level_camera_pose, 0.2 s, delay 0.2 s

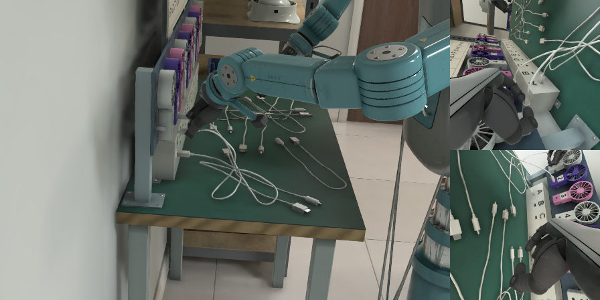R 139 505 1568, -28 92 28, -70 0 -72, 15, tips 17 26 106, 18 68 107, 6 44 74. L -49 469 1187, -60 80 3, -5 0 -100, 1, tips 19 -35 106, 19 -57 108, 7 -45 62. Base. Camera 605, 2 39 92, 100 -6 0
R535626642472592528430500428015t500500500i500500500m500500500 L488617547440580503495500400001t500500500i500500500m500500500 B500500500

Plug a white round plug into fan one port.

Rt500499500i500501500 L486617547435575505493500400000t500490494i502510494
